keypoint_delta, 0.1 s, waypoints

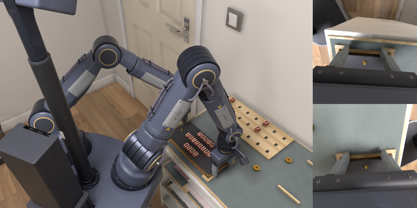R 207 943 630, 0 100 0, -81 0 -58, 73. L 44 942 852, 0 100 0, 81 0 58, 73. Base. Camera 984, -4 68 73, 100 5 0

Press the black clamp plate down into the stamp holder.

R501500497501500501500500502 L499500502499501499499500499 B500500500
